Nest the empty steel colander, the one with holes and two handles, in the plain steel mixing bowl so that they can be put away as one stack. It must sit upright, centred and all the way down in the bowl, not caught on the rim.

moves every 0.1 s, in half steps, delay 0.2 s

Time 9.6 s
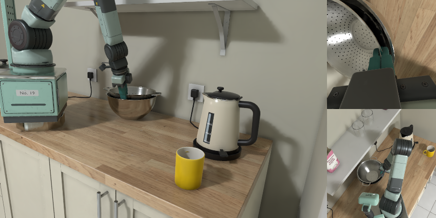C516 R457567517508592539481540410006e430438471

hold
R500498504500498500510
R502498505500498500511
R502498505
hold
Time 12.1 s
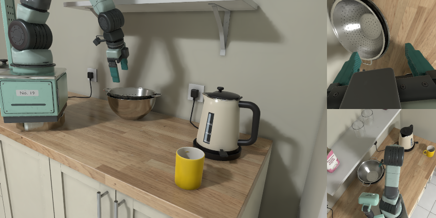C516 R455539506508592539482540410094e403419482

hold
hold
hold
hold
hold
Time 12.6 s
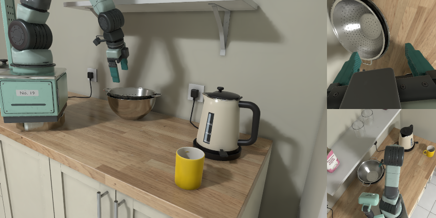C516 R455539506508592539482540410094e403419482

hold
hold
hold
hold
hold
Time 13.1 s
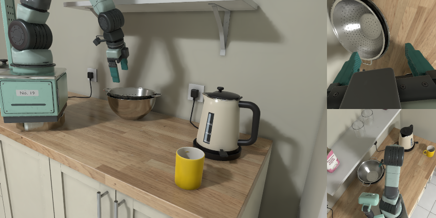C516 R455539506508592539482540410094e403419482

done
